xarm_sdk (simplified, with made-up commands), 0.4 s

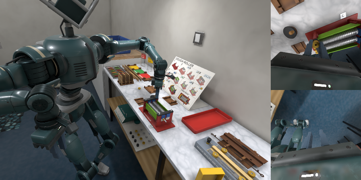R 270 -346 175, 0 1 -100, 26 -96 -1, 25. L 431 268 117, 0 0 -100, 26 -97 0, 22. Base. Camera 623 -551 597, -34 81 -48, 91 41 4
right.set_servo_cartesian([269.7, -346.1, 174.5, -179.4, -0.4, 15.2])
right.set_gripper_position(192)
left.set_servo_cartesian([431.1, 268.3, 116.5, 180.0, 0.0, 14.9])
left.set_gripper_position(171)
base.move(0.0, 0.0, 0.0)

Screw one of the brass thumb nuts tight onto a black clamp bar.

right.set_servo_cartesian([269.7, -346.3, 174.3, -179.4, -0.4, 15.2])
left.set_servo_cartesian([431.0, 266.9, 116.6, 180.0, 0.0, -30.1])
left.set_gripper_position(0)
base.move(0.0, -0.1, 0.0)
